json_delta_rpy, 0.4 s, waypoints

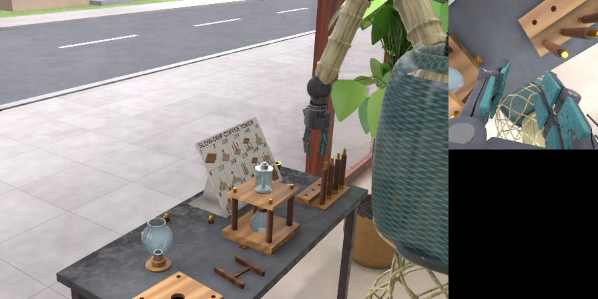R 504 -338 257, -1 1 -100, -81 -59 0, 43. Base. Camera -118 1305 919, 49 -79 -36, -85 -53 1

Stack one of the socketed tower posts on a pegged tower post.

{"arm": {"position": {"x": -21.2, "y": -67.5, "z": -31.5}, "rotation": {"roll": -0.4, "pitch": -0.2, "yaw": -9.8}}, "base": {"forward": -0.1, "left": 0.0, "turn_left": 0.0}}
